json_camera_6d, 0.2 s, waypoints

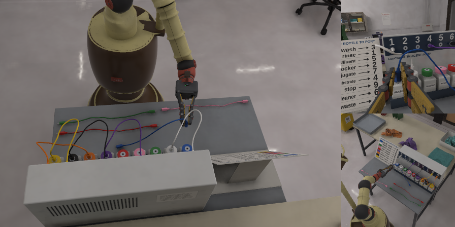R 62 25 1218, -3 85 -53, -100 -5 -2, 14. Base. Camera 1904, 8 -56 -82
{"arm": {"position": [0.062, 0.025, 1.218], "rotation": [0.043, -0.529, -0.847, -0.999, -0.047, -0.022], "gripper": 0.014}, "base": [0.000, 0.000, 0.000]}

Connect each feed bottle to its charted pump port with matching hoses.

{"arm": {"position": [0.069, 0.069, 1.190], "rotation": [0.100, -0.580, -0.808, -0.994, -0.028, -0.103], "gripper": 0.000}, "base": [0.000, 0.000, 0.000]}
